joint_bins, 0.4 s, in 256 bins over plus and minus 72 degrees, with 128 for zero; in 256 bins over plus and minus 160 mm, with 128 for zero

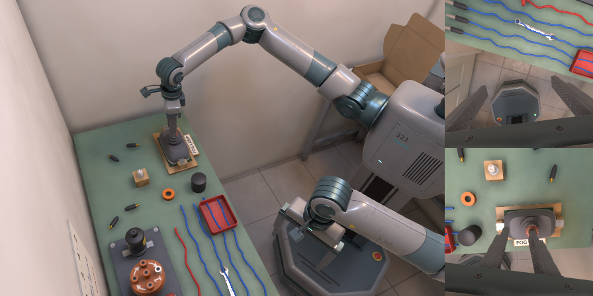R joints -13 108 0 85 108 -78 -148, 468 -712 175, 2 0 -100, -61 -79 -1, 40. L joints 104 0 -86 77 103 -96 78, 588 -118 264, 0 0 -100, 0 -100 0, 128. Torso joints 657. Base. Camera 1034 -97 1096, -53 -36 -77, -64 76 9

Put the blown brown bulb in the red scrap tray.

138 126 120 127 126 125 126 80 128 128 128 128 128 128 128 255 128 128 128 128
